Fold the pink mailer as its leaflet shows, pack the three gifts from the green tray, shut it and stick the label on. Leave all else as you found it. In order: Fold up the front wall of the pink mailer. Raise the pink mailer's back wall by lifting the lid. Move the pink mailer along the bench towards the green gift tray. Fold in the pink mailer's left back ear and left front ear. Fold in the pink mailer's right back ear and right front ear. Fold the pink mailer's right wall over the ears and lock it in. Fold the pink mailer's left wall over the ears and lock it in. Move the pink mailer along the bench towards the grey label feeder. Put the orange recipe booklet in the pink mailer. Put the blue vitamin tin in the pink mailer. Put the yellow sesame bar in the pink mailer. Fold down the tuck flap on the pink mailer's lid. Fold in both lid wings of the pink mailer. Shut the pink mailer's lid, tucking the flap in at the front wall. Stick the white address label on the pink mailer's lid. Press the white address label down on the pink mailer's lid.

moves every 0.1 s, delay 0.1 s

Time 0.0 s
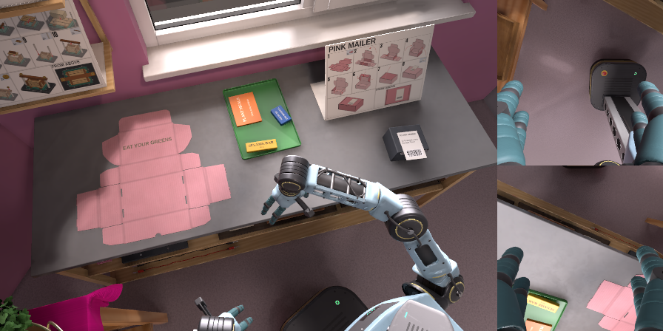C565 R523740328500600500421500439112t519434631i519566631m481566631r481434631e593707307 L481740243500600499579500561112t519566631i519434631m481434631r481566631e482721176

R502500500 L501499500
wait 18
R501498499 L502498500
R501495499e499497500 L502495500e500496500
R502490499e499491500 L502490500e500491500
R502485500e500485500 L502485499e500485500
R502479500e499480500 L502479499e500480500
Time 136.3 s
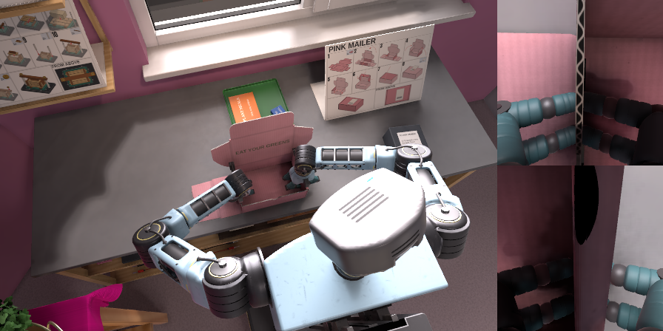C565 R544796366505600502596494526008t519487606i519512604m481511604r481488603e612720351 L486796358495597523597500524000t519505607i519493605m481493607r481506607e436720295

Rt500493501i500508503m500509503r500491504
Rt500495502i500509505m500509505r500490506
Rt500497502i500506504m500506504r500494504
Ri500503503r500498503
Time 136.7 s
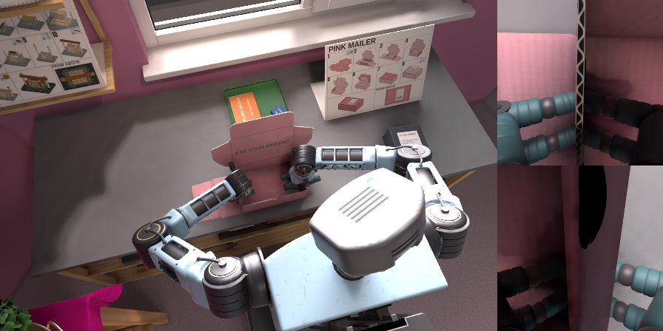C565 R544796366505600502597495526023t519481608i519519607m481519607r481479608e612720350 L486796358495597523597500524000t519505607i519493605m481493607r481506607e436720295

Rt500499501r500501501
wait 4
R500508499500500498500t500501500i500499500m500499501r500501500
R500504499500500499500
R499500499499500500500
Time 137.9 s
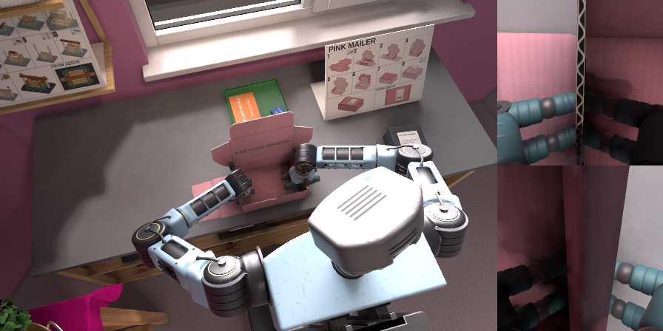C565 R543795366503600500597497526019t519483609i519518609m481517609r481482609e613720350 L486796358495597523597499524000t519505606i519493605m481493607r481506607e435721295

Ri500495500m500495500r500505500
Ri500495500m500495500r500501499
Rt500504498i500497497m500496497r500504496
Rt500511494i500490491m500489491r500512490
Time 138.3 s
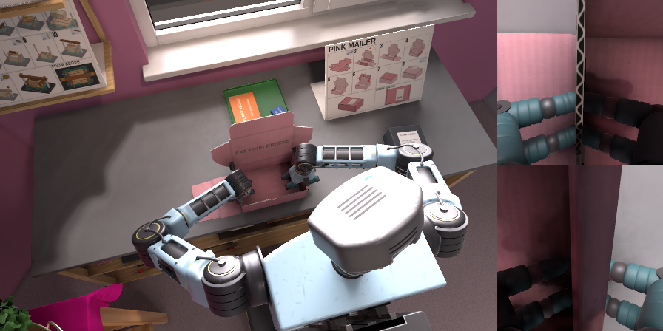C565 R543795366503600500597497526016t519481609i519513610m481513610r481486610e613719351 L486796358495597523597499524000t519505606i519493605m481493607r481506607e435720295

Rt500515490i500484485m500484484r500518484
Rt500512491i500483485m500483484r500517485
Rt500507495i500485487m500485486r500514488
hold
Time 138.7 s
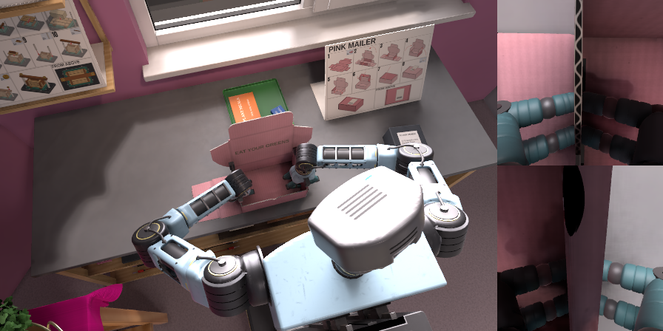C565 R544795366504600501597496525003t519491605i519510607m481509607r481490606e614719351 L486796358495597523597499524000t519505606i519493605m481493607r481506607e435720295

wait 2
R499505499t500505496i500487488m500487488r500513489
R499509499i500488490m500487489r500512491
R500512499501500499500t500504497m500488490
R500513499501500498500r500511491
R500514500501500497500i500489491m500489490r500511492
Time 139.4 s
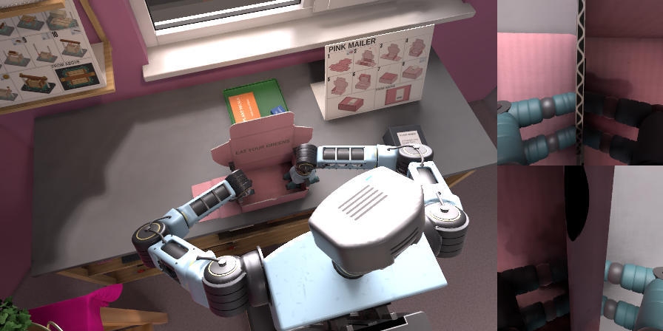C565 R544796366503600501597497525003t519490605i519510606m481509607r481490606e613720350 L486796358495597523597500524000t519505607i519493605m481493607r481506607e435720295

R501515500500499497500m500489491r500510492
R501515500500499497500i500490492r500510493
Rt500503498i500492494m500492494r500508495
Rt500501499i500497498m500497498r500503498
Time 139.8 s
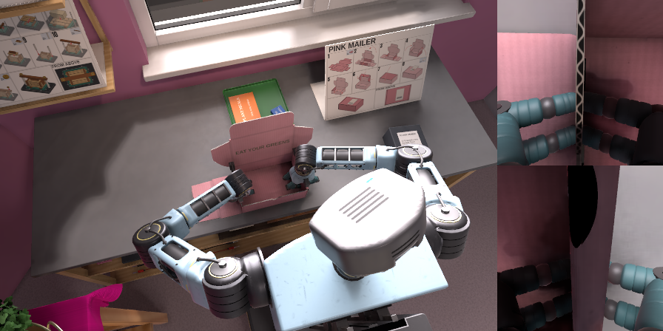C565 R544796366505600501597495526003t519490605i519510606m481509606r481490605e613720350 L486796358495597523597500524000t519505607i519493605m481493607r481506607e436720295

R500514499t500499500i500501500m500501500r500499500
Rt500497500i500503500m500503500r500497500
Rt500495500i500505500m500505500r500495500
Rt500490502i500509502m500510502r500491503
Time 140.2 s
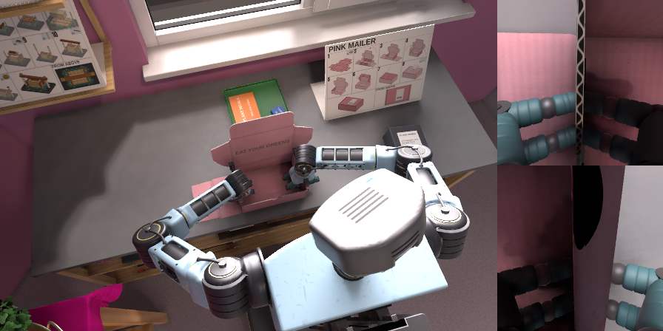C565 R544796366505600501596495526007t519489606i519512606m481511606r481489605e612720350 L486796358495597523597500524000t519505607i519493605m481493607r481506607e436720295

Rt500492502i500510502m500510502r500490503
Rt500495502i500506502m500507502r500490503
Rm500503502r500496502
Rm500500501r500500501
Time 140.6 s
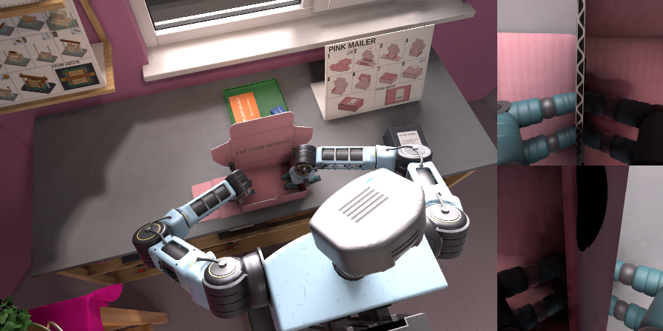C565 R544796366504600501596496526025t519479608i519521608m481521608r481478608e613720350 L486796358495597523597500524000t519505607i519493605m481493607r481506607e436720295

Ri500500501
R500513499
R500512499
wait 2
R501508499t500501500i500498499m500498499r500502499
R501505499t500503498i500494497m500494497r500506497
R501505500t500508495i500487492m500487492r500513492
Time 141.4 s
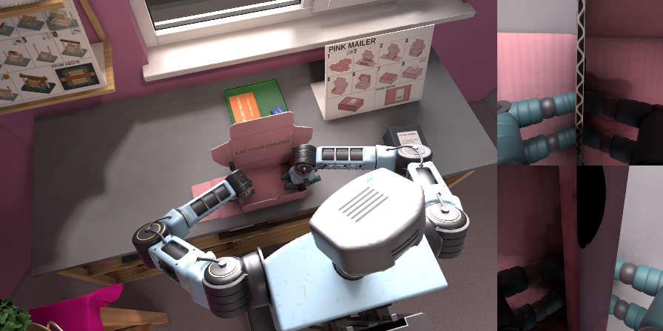C565 R544796366504600501596496526025t519480609i519520609m481520609r481479609e613720350 L486796358495597523597500524000t519505607i519493605m481493607r481506607e436720295

R501505500t500512492i500482487m500482487r500518487
Rt500511492i500485488m500485488r500517487
Rt500511493i500487492m500487492r500514491
Rr500513492
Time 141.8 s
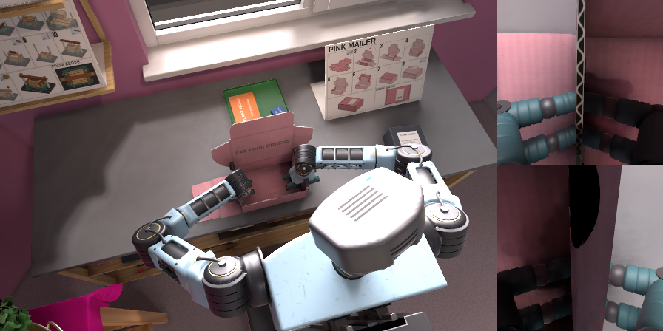C565 R544796366505600501596494526005t519489605i519510603m481509603r481489603e613720351 L486796358495597523597500524000t519505607i519493605m481493607r481506607e435720295

Ri500488492
Rt500507495m500488491
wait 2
R499508499t500505496i500489492m500489492r500511492
R499511499t500504497i500490493m500490493r500510493
R499514499i500491495m500491495r500509495
R499516499i500492495m500492495
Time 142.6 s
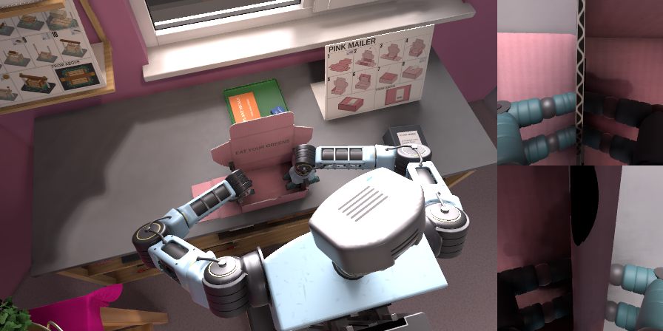C565 R544796366506600502597494526004t519490605i519509604m481509604r481490604e612720351 L486796358495597523597500524000t519505607i519493605m481493607r481506607e436720295

R499517499
Ri500493496m500493496r500508496
Rt500503498
R499501502500500500500 L499501502500500500500
hold
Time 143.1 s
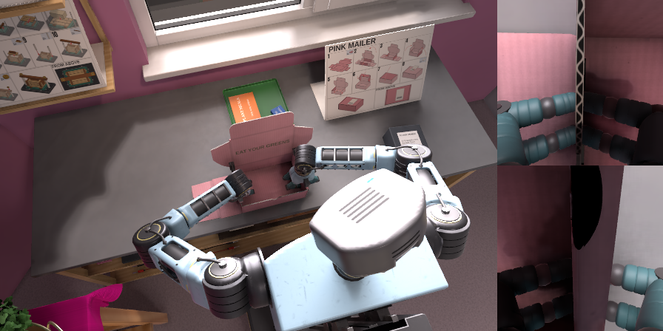C565 R544796366505600502597495526004t519490605i519510604m481509604r481490604e612720351 L486796358495597523597500524000t519505607i519493606m481493607r481506607e436720295

hold
hold
hold
hold
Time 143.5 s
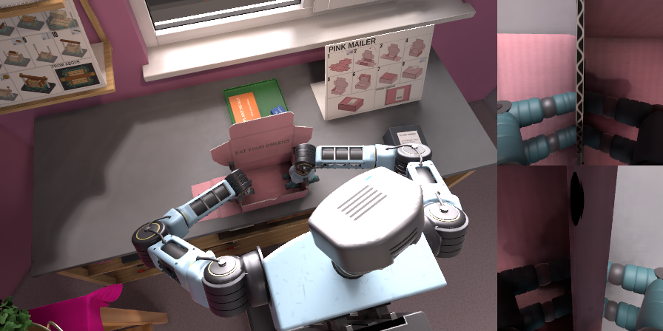C565 R544795367505600501597495525004t519489606i519510605m481510605r481490605e613720351 L485795358495597523597500525000t519506607i519493606m481493607r481506607e435720295

R500507498500500498500i500493496m500493496r500507496 L498506499498500500500t500493494m500512491r500490491
R499512497t500502498i500495497m500495497r500506497 L497509498t500494495i500510493m500510493r500491493
R499514497500500498500t500501499i500496498m500496498r500505498 L497509498498499500500t500495496i500509494m500509494r500492494
R499516497r500504498 L497509498t500495497i500508496m500508495r500493495
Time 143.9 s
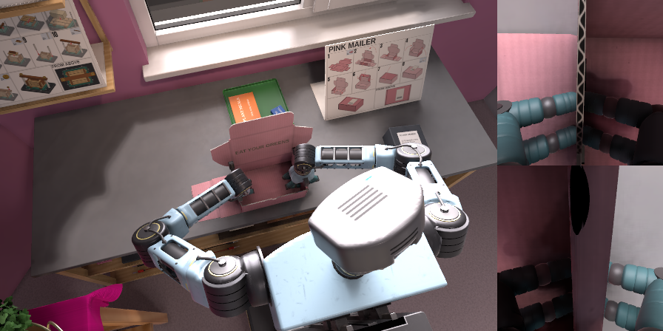C565 R544796367506600501597494525004t519489606i519510605m481510605r481490605e612720351 L485795358494597523597500525000t519506607i519493606m481493607r481506607e435720295

R499516498i500497499m500497499r500503499 Lt500495498i500507497
Rt500501500 Lm500507496r500494496
Ri500498500m500497500r500502500 Lt500496499i500506498
Rt500500501
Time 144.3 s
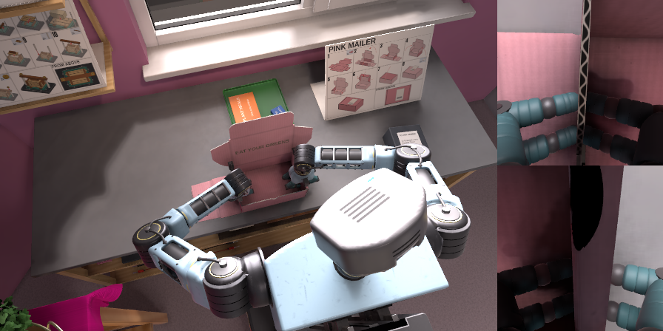C565 R544796367506600502597494525005t519489606i519510604m481510604r481490604e611720351 L485796358494597522597500525000t519506607i519493605m481493607r481506607e436720295

Rm500497500
R499516498500500498500 Lr500494496
Lm500506496
Rt500500499
R499501501500500500500 L499501501500500500500
hold
Rr500502500
hold
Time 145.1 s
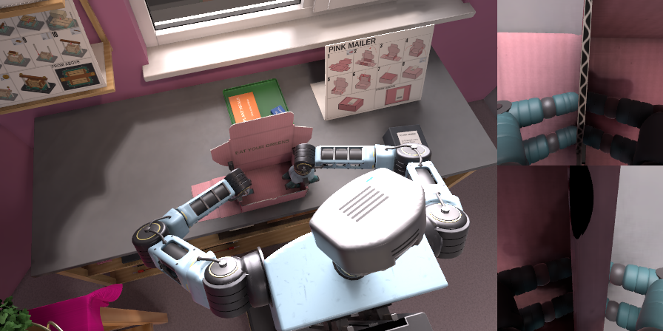C565 R543795367505600501597495525006t519488606i519511605m481511605r481489605e612720351 L485795358494597522597500525000t519507607i519493606m481493608r481507608e435720295

hold
R499507499500500498500 L499503500
R499512498
R499517498501499496500m500497499
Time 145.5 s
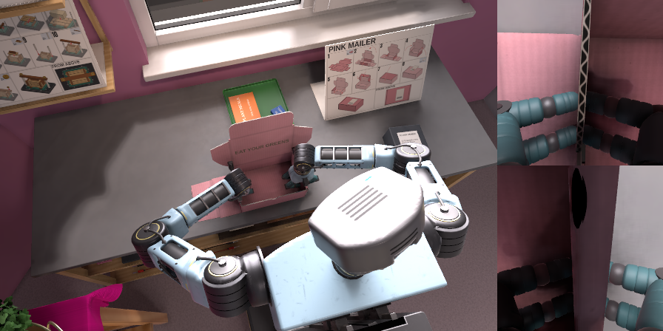C565 R543796367506600502597494524006t519488606i519511605m481510605r481489605e611720351 L485795358494597523597500525000t519507608i519493607m481493608r481507608e435720295

R500520498501499495500
hold
R500518498
R499501501500500500500 L499501501
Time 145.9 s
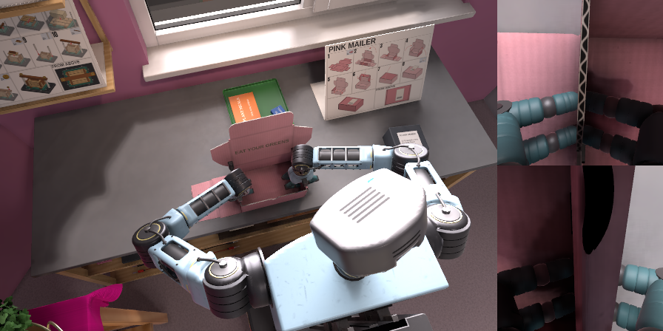C565 R543796367508600502596491525006t519488606i519511605m481510605r481490604e610720351 L485795358494597523597500525000t519507608i519493607m481493608r481507608e435720295

hold
L499501501500500500500
hold
hold
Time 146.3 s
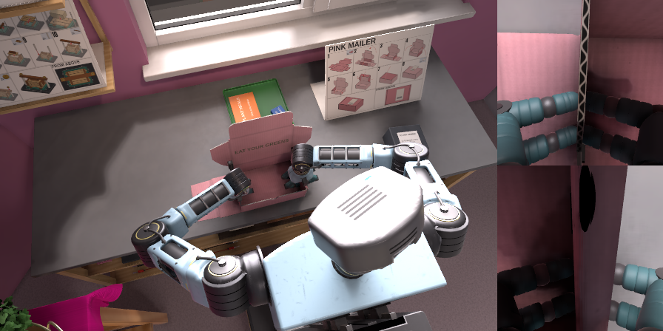C565 R543796367508600502597492525006t519488606i519511606m481511606r481489605e611720351 L485795358494597523597500525000t519507608i519493607m481493608r481507608e435720295

Rt500501500i500496498m500496498r500503499 L500501500502500501500t500495496i500508495m500507496
Rr500504499 L500501500504500501500i500508494
L500501500506500501500m500507495
Rr500504498 L500500500506500501500
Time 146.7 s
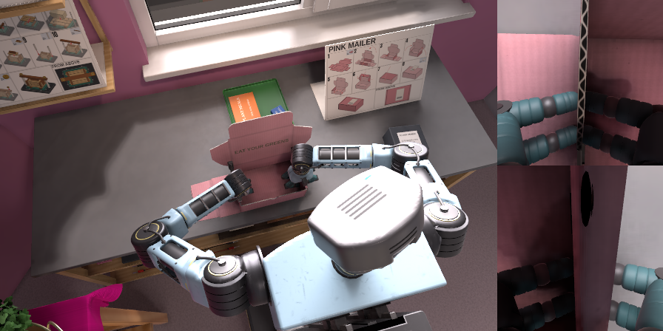C565 R543795367508600502597492525006t519488606i519511606m481510606r481490605e611720351 L485795359494597525597500525000t519507608i519493607m481493608r481507608e435720294

L500500499505500501500
hold
R500506499
R501509497499500501500
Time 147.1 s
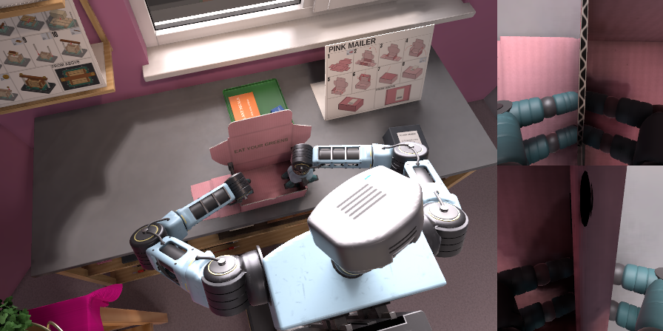C565 R543795367508600502597492525006t519488606i519511606m481510606r481490605e611720351 L485795359493595529597499525000t519507608i519493607m481493608r481507608e434720293

R501511497
R501513497m500496498
R502514498r500503499
hold
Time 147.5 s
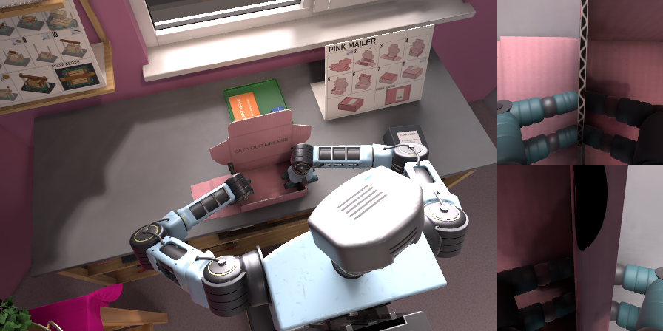C565 R543796367507600502597493524006t519489606i519510605m481511605r481490604e611720351 L485795359493595529597499525000t519507608i519493607m481493608r481507608e434720293

R502513498
hold
R502512498500499500500
hold
Lt500494495i500509493m500507496r500494496
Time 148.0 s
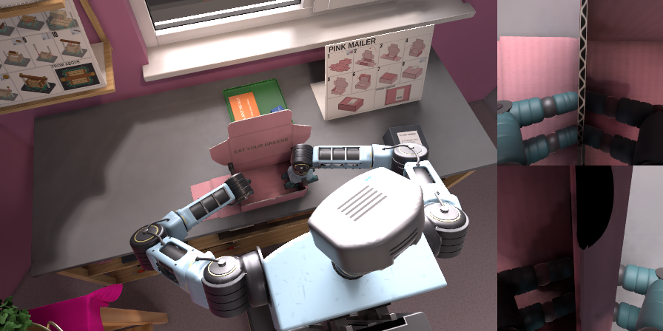C565 R543796367507600502597492525006t519489606i519510605m481511605r481490605e610720351 L485795359493595529597499525000t519507608i519493607m481493608r481507608e435720293

hold
R502513498
R502514498i500497500m500497500r500502500
R501515498i500499500m500498500r500501500
Ri500499500m500499500r500501500
Rt500498500i500502500m500502500r500498500
Rt500495500i500504500m500504500r500496500
Rt500492501i500507501m500507501r500492502
